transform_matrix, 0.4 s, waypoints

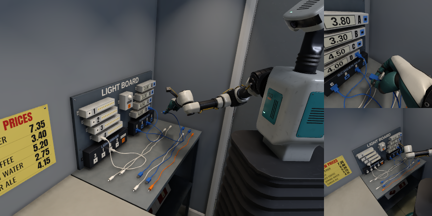R 370 -561 181, 47 -20 -86, -23 -97 10, 2, tips 20 35 124, 16 60 125, 7 45 62, -10 43 56, -22 42 51. Base. Camera 512 654 701, -8 -92 -38, -100 6 6
matrix: 0.852 -0.230 0.471 0.370 -0.149 -0.968 -0.204 -0.561 0.502 0.103 -0.858 0.181; gripper: 0.002; thumb: 0.020 0.035 0.124; index: 0.016 0.060 0.125; middle: 0.007 0.045 0.062; ring: -0.010 0.043 0.056; little: -0.022 0.042 0.051
base: 0.000 0.000 0.000

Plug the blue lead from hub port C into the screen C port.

matrix: 0.725 -0.489 0.484 0.404 -0.376 -0.871 -0.317 -0.669 0.577 0.048 -0.815 0.202; gripper: 0.000; thumb: 0.020 0.063 0.111; index: 0.021 0.031 0.111; ring: -0.010 0.043 0.055; little: -0.021 0.041 0.051
